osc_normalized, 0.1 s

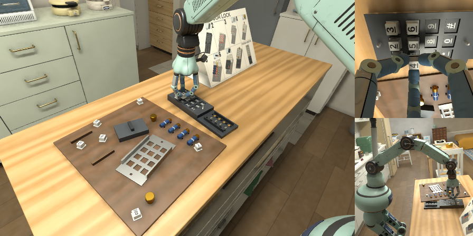R 575 -196 63, 0 0 -100, -80 60 0, 16, tips 0 -16 146, 14 8 146, -13 8 146. Base. Camera 148 299 467, 52 -57 -63, -72 -70 4

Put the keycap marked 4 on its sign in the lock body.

[0.000, 0.000, 0.000, 0.000, 0.000, 0.000, 0.99, 0.000, 0.000, 0.000, 0.000, 0.000, 0.000, -0.007, -0.003, 0.000, 0.000, 0.000, 0.000]
